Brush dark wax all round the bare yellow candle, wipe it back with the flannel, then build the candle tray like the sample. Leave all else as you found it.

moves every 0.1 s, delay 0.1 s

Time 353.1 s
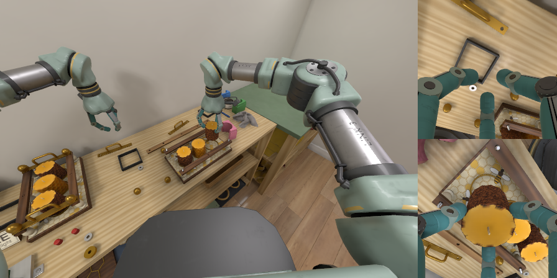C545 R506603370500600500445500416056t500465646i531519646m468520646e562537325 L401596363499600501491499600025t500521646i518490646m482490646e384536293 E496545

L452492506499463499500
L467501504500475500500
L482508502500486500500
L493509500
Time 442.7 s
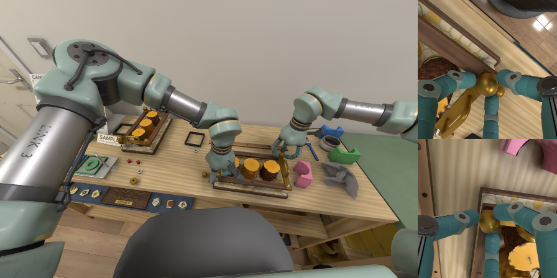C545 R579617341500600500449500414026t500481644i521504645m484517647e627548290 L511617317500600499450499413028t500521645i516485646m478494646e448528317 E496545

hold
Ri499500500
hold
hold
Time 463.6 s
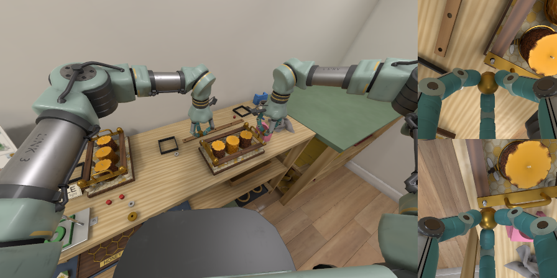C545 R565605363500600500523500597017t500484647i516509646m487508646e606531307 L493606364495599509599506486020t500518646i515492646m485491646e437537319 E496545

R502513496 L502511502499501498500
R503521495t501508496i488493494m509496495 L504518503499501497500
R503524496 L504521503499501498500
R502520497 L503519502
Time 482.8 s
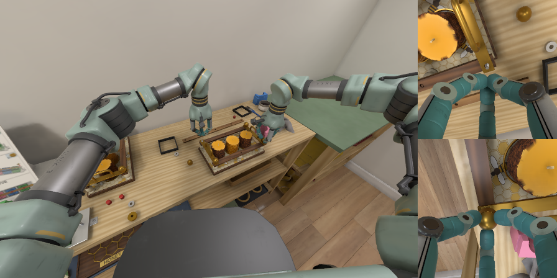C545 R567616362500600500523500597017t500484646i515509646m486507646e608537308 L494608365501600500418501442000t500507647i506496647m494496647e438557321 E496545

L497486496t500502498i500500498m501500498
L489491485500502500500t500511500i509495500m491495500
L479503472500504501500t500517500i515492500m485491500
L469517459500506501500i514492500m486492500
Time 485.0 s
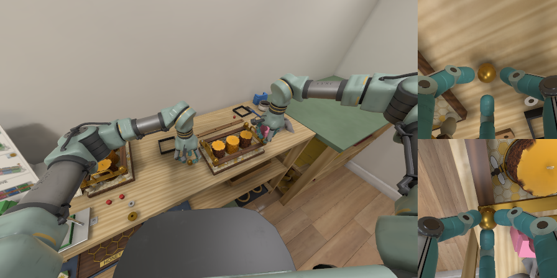C545 R567616362500600500523500597017t500484646i515509646m486508646e608537308 L480631346500600500413500450035t500525647i522488646m478487646e417574315 E496545

hold
L499503499
hold
hold
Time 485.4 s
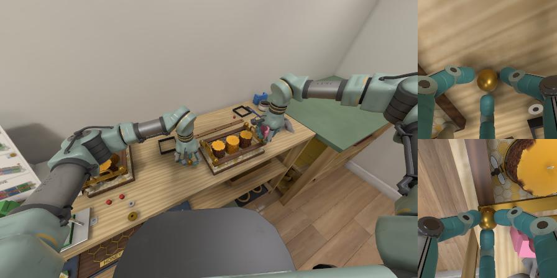C545 R567616362500600500523500597017t500484646i515509646m486508646e608537308 L480634346500600500413500451035t500525647i522488646m478487646e417577314 E496545

hold
Lt500495500i496502500m504502500
hold
Lt500495500i496502500m504502500
Lt500495500i496502500m504503500
Lt500495500i496502500m504503500
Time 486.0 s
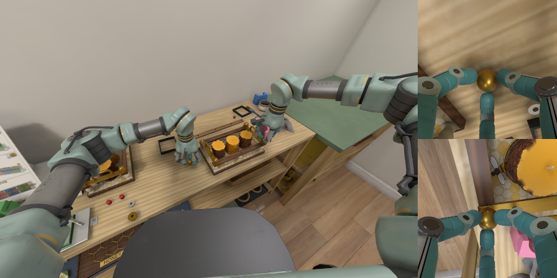C545 R567616362500600500523500597017t500484646i515509646m486508646e608537308 L480634346500600500413500451026t500520647i519489646m482489646e417577314 E496545

Lt500495500i496502500m504503500
Lt500500499i501500500m502501500
Lt500496498i496503498m504502498
Lt500493496i491505495m508505495
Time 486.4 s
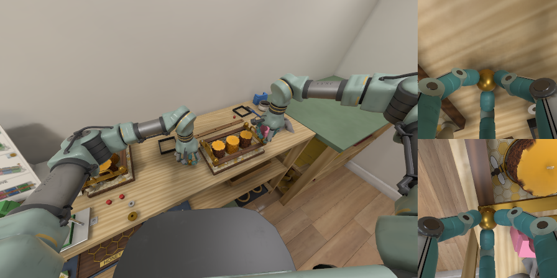C545 R567616362500600500523500597017t500484646i515509646m486508646e608537308 L480634346500600500413500450021t500517647i517490647m484491647e417577314 E496545

Lt500490496i488507494m511506494
Lm510506495
hold
hold
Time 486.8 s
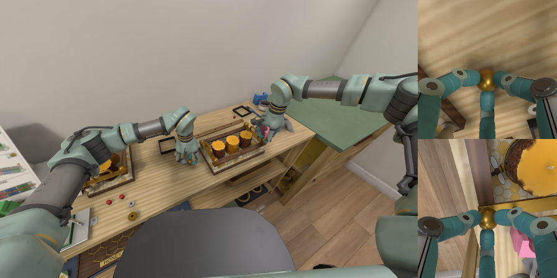C545 R567616362500600500523500597017t500484646i515509646m486508646e608537308 L480634346500600500413500450018t500516646i516491646m486492646e417577314 E496545

L500492499
L500483500
L501469501
L503459505
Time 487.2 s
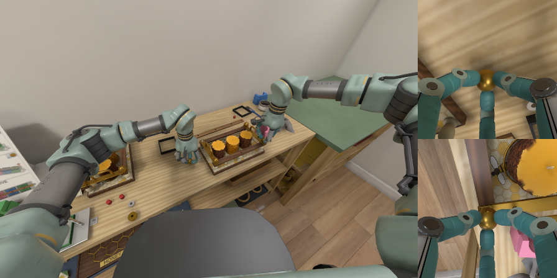C545 R567616362500600500523500597017t500484646i515509646m486508646e608537308 L480631346500600500413500450018t500516646i516491646m486492646e417576315 E496545

L511450515500498500500
L519447526500496500500
L526446535500495500500
L529450538500495500500
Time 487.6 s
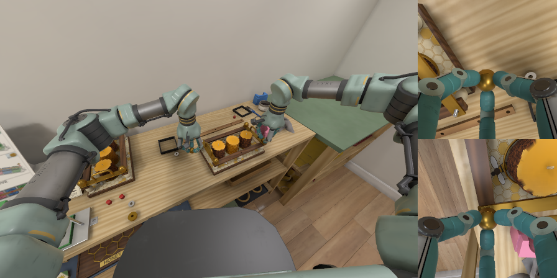C545 R567616362500600500523500597017t500484646i515509646m486508646e608537308 L484616352500600500414500448018t500516646i516491646m486492646e421566318 E496545

L527463535501495500500
L522479530501496500500
L514497519501497500500
L507507510
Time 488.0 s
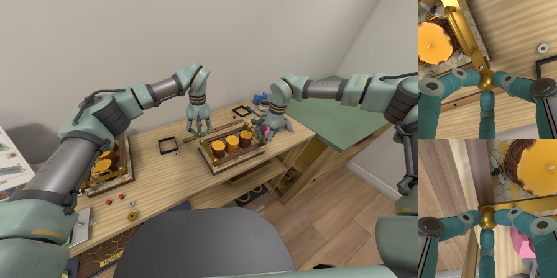C545 R567616362500600500523500597017t500484646i515509646m486508646e608537308 L493605363500600500417500444018t500516646i516491646m486492646e435555321 E496545

L502509503
hold
L499501499
hold
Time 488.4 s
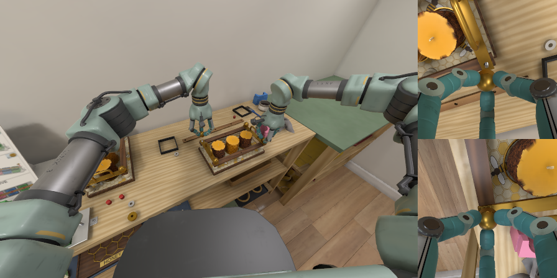C545 R567616362500600500523500597017t500484646i515509646m486508646e608537308 L494608365500600500418500443018t500516646i516491646m486492646e439556321 E496545

hold
L499505498
L499511497
L499515497
L499516497
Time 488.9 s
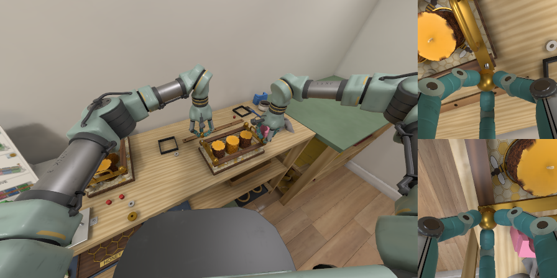C545 R567616362500600500523500597017t500484646i515509646m486508646e608537308 L494609365500600500418500443018t500516646i516491646m486492646e439557321 E496545

L499512498
L499510499
L499507500
L500506500
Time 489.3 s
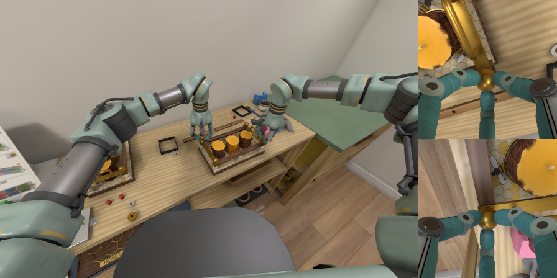C545 R567616362500600500523500597017t500484646i515509646m486508646e608537308 L494614365500600500418500443018t500516646i516491646m486492646e439561321 E496545

hold
hold
hold
L499500499
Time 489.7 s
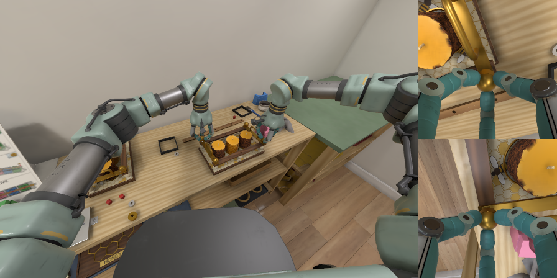C545 R567616363500600500523500597017t500484646i515509646m486508646e608537308 L495614365500600501418500443018t500516646i516491646m486492646e439561322 E496545

L499493499
L498488498
L498484498
L498486498
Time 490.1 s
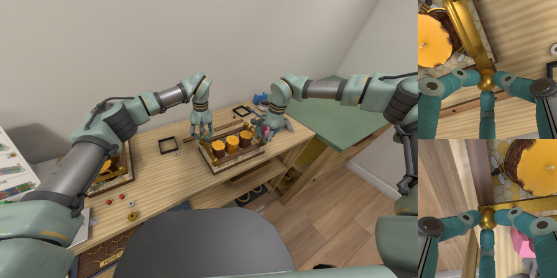C545 R567616362500600499523501597017t500484646i515509646m486508646e608537308 L494612365500600500418500443018t500516646i516491646m486492646e439560321 E496545

L499491498
hold
hold
hold
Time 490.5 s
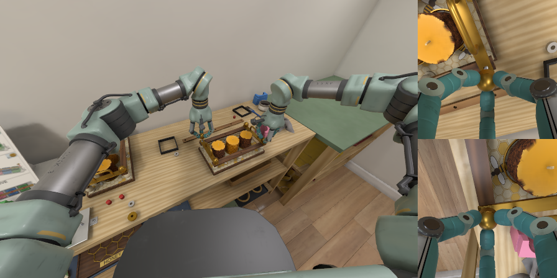C545 R567616362500600499523500597017t500484646i515509646m486508646e608537308 L494610365500600500418500443018t500516646i516491646m486492646e439558321 E496545

L499505499
L499511499
L499513499i490508495
L499511499
L500509499e505512500
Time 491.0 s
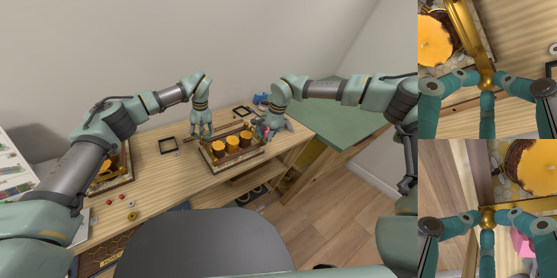C545 R567616362500600500523500597017t500484646i515509646m486508646e608537308 L494613365500600500418500443018t500516646i516491646m486492646e439560321 E496545

L500507499
L500505499
hold
L500501498499500500500
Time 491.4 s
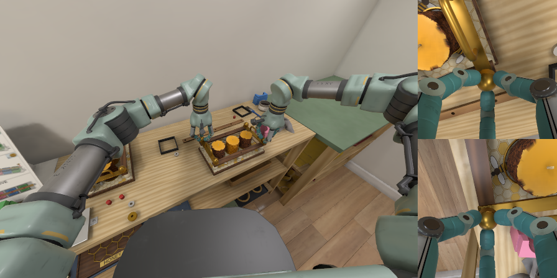C545 R567616362500600500523500597017t500484646i515509646m486508646e608537308 L494616365500600501418500443017t500516647i516492646m486492646e439563321 E496545

hold
hold
hold
Rt501511495i485489490m513493493 Lt501488494i486508492m513507493
R500500499501502500500t501512495i484488490m514493493 L500501498500501500500t501487493i485509491m514508492
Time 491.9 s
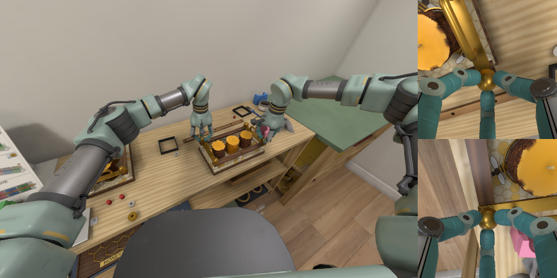C545 R567616362500600500523500597017t500484646i515509646m487508646e608537308 L494616365500600500418500443017t500516647i515492646m486492646e439563321 E496545

R500500499501508500500t501512495 L500501498500507500500t501487494
R499500499500517500500t501512494m514493492 L500501498500516500500t501492496i491505495m508504496
R499500499500530500500 L500501498500530500500t501495498i494503498m504502499
R499500499500543500500 L499501499499543500500
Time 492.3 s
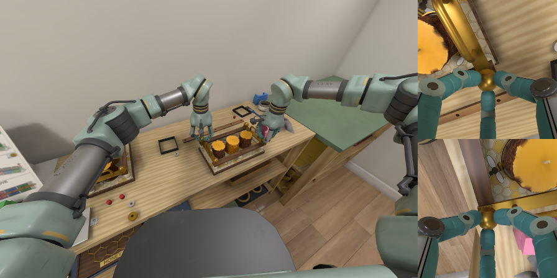C545 R567616362500600500534500594016t500484646i516508646m487508646e608538308 L495616365500600500412500452017t500517646i515491646m485493646e439562321 E496545

R499499499500556500500t501512495 L499500499499555500500
R499499499500566500500 L499500499499564500500t500493497i494505497m507501497
R499499499500572500500t501512495i483490490m513492493 L499500499500570499500t500492497i494506496m508502497
R500499500501574500500t501512494 L499500498500572499500t500491496i493507495m509502496
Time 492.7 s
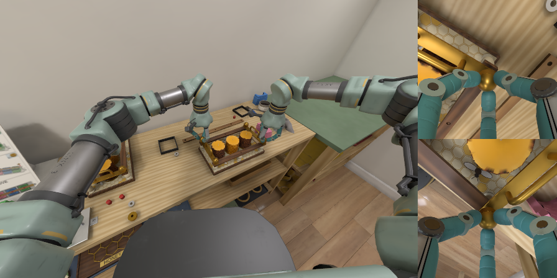C545 R567616362500600499583500556016t500484646i516508646m487507646e609539308 L495616365500600500401500511018t500517647i514491646m485493646e439559322 E496545

R500499500501574500500 L499500498500573499500
R500499500501574500500 L499500498500573500500
R500499500500574500500 L499500498500573500500
R500499500500574500500 L499500498500573500500
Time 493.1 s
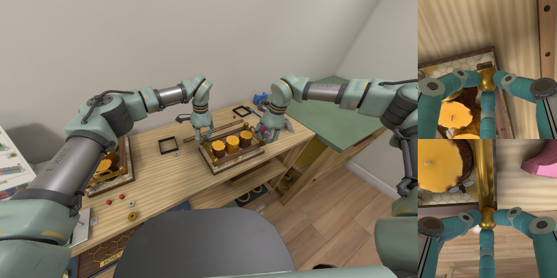C545 R567616362500600500597500476016t500484646i515508646m487507646e610541307 L495616365500600500442500581017t500516646i515491646m485493646e439555322 E496545

R501499500500575500500 L499500498500573500500
R501499499500575499500 L499500498500573500500
R501499499500575499500 L499500499500573500500e504496500
R501499499500574499500 L499500499500572500500
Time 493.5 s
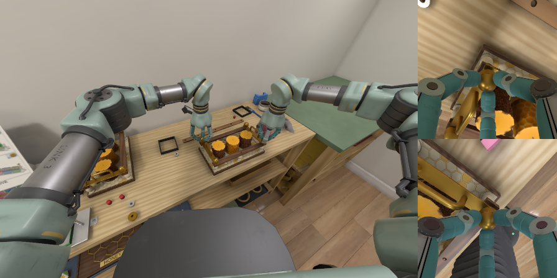C545 R567616362500600500546500411016t500483646i515508645m486507646e610544307 L495616365500600500521500598017t500516646i515491646m485493646e439551321 E496545

R501499499500574500500 L498499499500572500500
R501499499500574500500e499508502 L498499499500573500500
R501499499500575500500 L498499499500573500500
R501499499500575499500 L498499499501573500500
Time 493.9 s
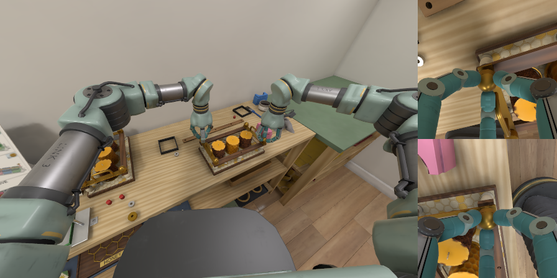C545 R567616362499600500465500406016t500484646i514508645m486507646e611546307 L495616365500600499586500551017t500516646i515491645m485493646e440548321 E496545

R501499498500575499500 L498499499501572499500
R501499498500575500500 L499499499500573499500
R501499498500574500500 L499499499500573500500
R501498498500574500500 L499499499500573500500
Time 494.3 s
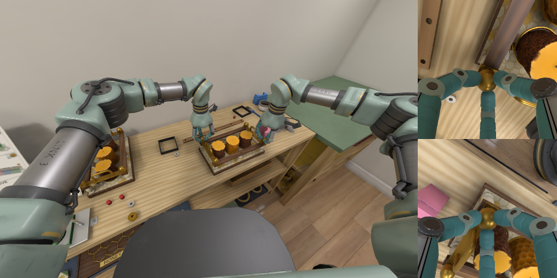C545 R567616362500600501407500464016t500484646i514508645m486507646e611549307 L495616365500600500596500470017t500516646i515491645m485492646e440546321 E496545

R501498498499574500500 L499499499501572500500i493507496
R501498498499573500500 L499499499500571499500
R500498498500568500500 L499499499500566499500
R500498498500560500500e498507501 L499499499500558500500e504500500
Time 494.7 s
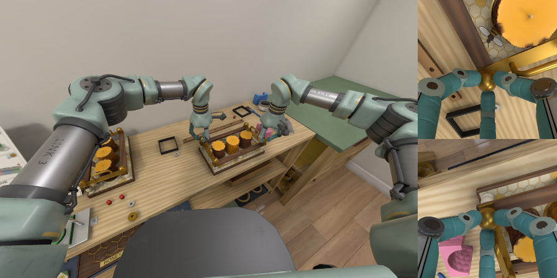C545 R567616362500600500411500545016t500484646i515508646m487507646e611553307 L495616365500600500544500410017t500516646i515492646m485492646e440543321 E496545

R500498498500547500500 L499499499500545500500
R500498498500534500500 L499499499500532500500
R500498498500520500500 L499499499500519500500
hold
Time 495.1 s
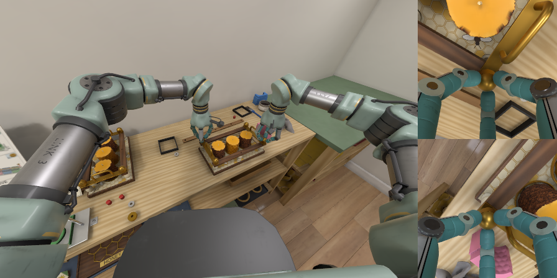C545 R567616362500600500445500583016t500484646i515508646m487507646e611555307 L494616365500600499495499400017t500516646i515492646m486492646e441543321 E496545

hold
hold
hold
Rt501509496i488492493m511494494 Lt500494497i495505497m506502497
Rt500503499i496497498m504498498 Lt500498499i498502499m502501499
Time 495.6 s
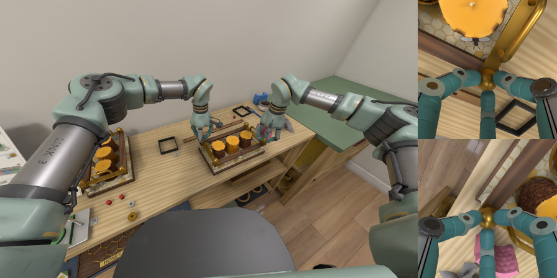C545 R567616362500600500449500586018t500484646i516509646m486508647e612555307 L494616365500600500490500400019t500517647i516492646m485492646e441542320 E496545

Rt500499500i501500500m499500500 Lt500501500i501500500m499500500
Rt500498500i501501500m498501500 Lt500502500i502499500m498499500
Rt500498500i501500500
hold
R499499499500498500500 L500498499500499500500
R499498499500492500500i500500499 L500497499500492500500i499501500
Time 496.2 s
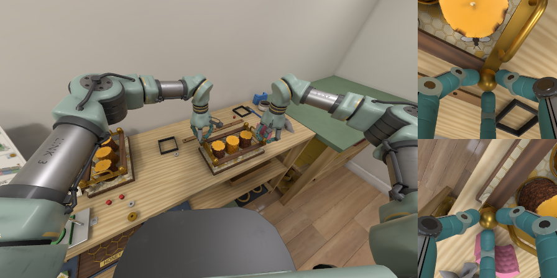C545 R567616362500600500449500586022t500482646i517510646m485509647e612555307 L494616365500600500490500400022t500519647i517491646m483492646e441543321 E496545

R499497499500484500500 L499496498500482500500
R499496499500471500500 L499496498501467500500
R499496498500458500500 L499497498501454500500i499500500
R499497498500445500500 L499498499501441500500t500501500i500499500m500499500
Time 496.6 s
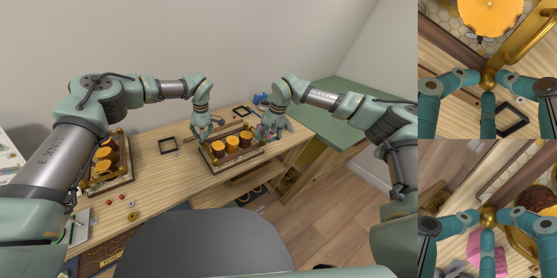C545 R567615362500600500432500573021t500482646i517510645m485509647e611554307 L495615365500600500514500401022t500519647i516492646m483492646e441542320 E496545

R499498498500436500500t500499500i499500501m498501500 L499499498500432500500i501499501m500499501
R499498499500431500500 L499499498500427500500i501499501m499499501e500511501
R499498499500429500500 L499499498500424500500
R499498499501428500500 L499499499500424500500
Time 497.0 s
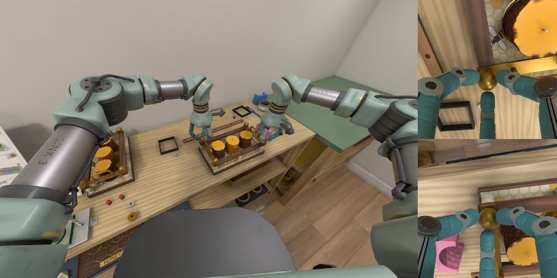C545 R567615362500600500400500510023t500481646i517510646m483510647e611551307 L495615365500600500579500438024t500520647i517491646m483491647e440544321 E496545

R499498499501428500500i501500500 L499499499500423500500
R499499499501427500500t500499500 L499499499501424500500
R499498499500427500500 L499499498501424500500m500499500
R499499498500427499500 L499498498501424500500
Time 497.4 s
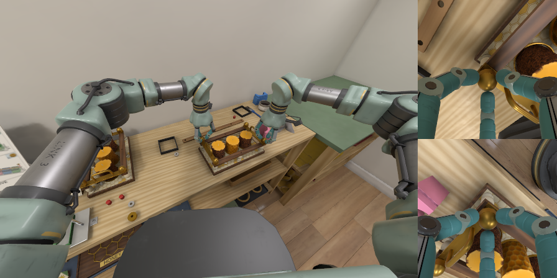C545 R567615362500600500433500426024t500480646i517510646m483510647e611547307 L495615365500600500595500531024t500520647i517490647m483490647e439547321 E496545

R499498499500428499500 L499499498500423500500
R499498499500428500500 L499499498500423500500
R499498499500428500500 L499499498500423500500
R499498499500427500500 L499499499500424500500e502513501
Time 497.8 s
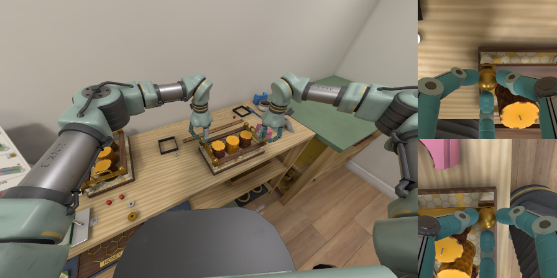C545 R567615362500600500499500400024t500480646i518510646m483510647e610545307 L495615365500600500547500588024t500520647i517490647m483489646e439548321 E496545

R499499498500427500500 L499499499500424500500
R499499498501427500500 L499499499500424500500
R499498498500428500500 L499498498500424500500
R499498499500428500500 L499498498500423500500
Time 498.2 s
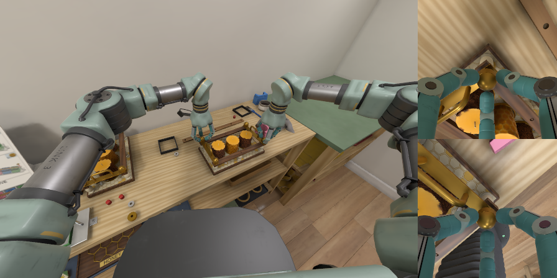C545 R567615362500600500573500432024t500480646i518510646m483510647e610543307 L495615365500600500463500593024t500520647i517490647m483490646e439552321 E496545

R499498499500428500500 L499499498500423500500
R499498499500427500500 L499499499500423500500e503516500
R500498499501427500500 L499499499500424500500
R500499498500427500500e495492502 L499499499500424500500
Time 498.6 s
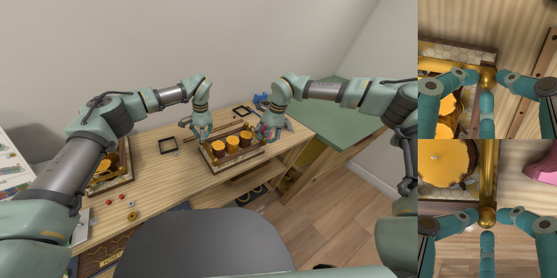C545 R567615362500600500598500518024t500480646i518510646m483510647e609540307 L495615365500600500402500520024t500520647i517490647m483490646e438557321 E496545

R499498498500428500500 L499499498500425500500
R499498499500428500500 L499500498500430500500
R499499499500429500500 L499500498500438500500
R499500499500434500500 L499501499500451500500
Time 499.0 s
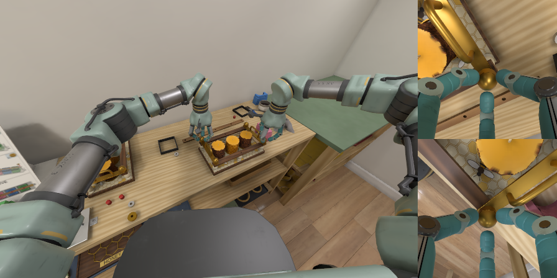C545 R567615362500600500554500584024t500480646i518510646m483510647e608538307 L495615365500600500418500443024t500520647i517490647m483490646e439561321 E496545

R499500499500442500500 L499500499500465500500
R499500499500456500500 L499500499500480500500
R499500499501468500500
R499499498501482500500 L499499498500497500500
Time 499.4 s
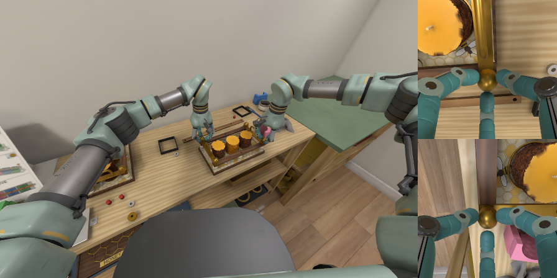C545 R567615362500600500504500600024t500480646i518510646m483510647e608537307 L494616365500600500439500421024t500520647i517490647m483490646e439563321 E496545

R499499498500491500500
hold
hold
hold
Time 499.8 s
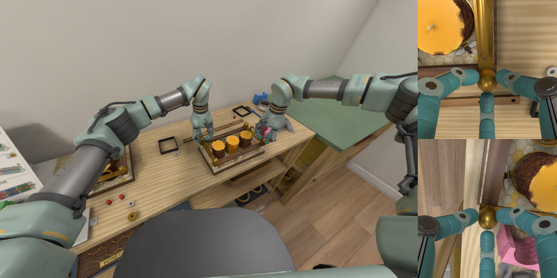C545 R567616362500600500492500600024t500480646i518510646m483510647e608537307 L494616365500600500440500420024t500520647i517490647m483490646e439563321 E496545

L499498499
Rt500504500i496498500m504498500 Lt500495500i496502500m504503500
hold
Rt500504500i496498500m504498500 Lt500495500i495502500m504503500
Rt500501500i499499500m501499500 Lt500497498i496502498m504502498
Rt500505498i493496496m507496496 Lt500492496i489506494m510506494
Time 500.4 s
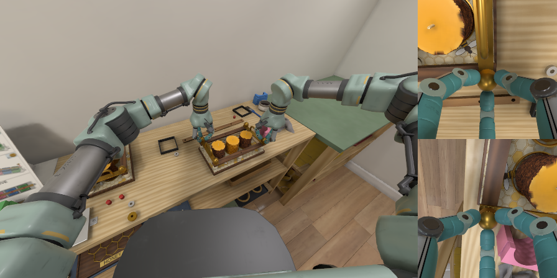C545 R567616362500600500492500600020t500483647i516509647m485509647e608537307 L495615365500600500440500420019t500517647i515491648m485491647e439563321 E496545

Rt500510495i487492492m513492492 Lt500487493i484510490m515509490
Rt500513494i483490490m517491490 Li483510490m516509491
Rt500510495i486492493m513493493 Lm515508491
R500498498500504499500t500508497i489494495m510495495 L499499498500504500500
R500498499500511499500 L499499498500511500500
R499498499500523500500t500507496i489493494m510494495 L499499498500522500500m514508492
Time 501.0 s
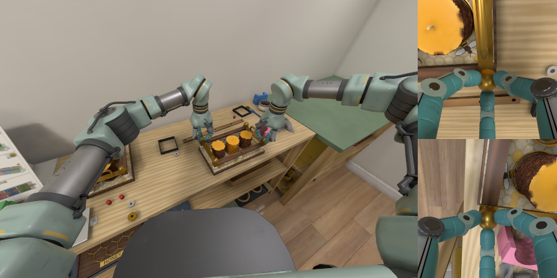C545 R567616362500600500494500600017t500484646i515509646m487508646e608537307 L495616365500600500438500421017t500517646i514492646m486492646e439563321 E496545

R499499499501536500500i488493494 L499499498500535500500
R499499499501549500500 L499499499500548500500
R499498498500559500500 L499499499500560500500
R499498499500566500500 L499499499500567500500
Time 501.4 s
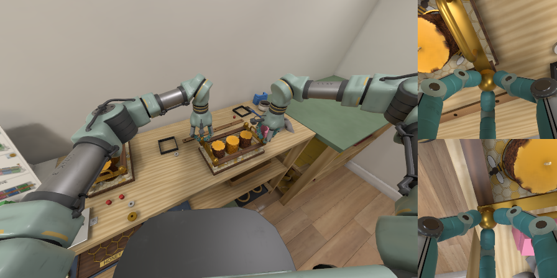C545 R567616362500600500536500593017t500483646i516507646m487508646e608538307 L495616365500600500412500453017t500517646i514492646m486493646e439561321 E496545

R499498499500570500500 L499499499500571499500e503491501
R499499499500572500500i487496494m509494495 L499498499500572499500
R499498499500573500500 L499499499500572500500i486511491m515506492
R500498499500573500500 L499499499500572500500
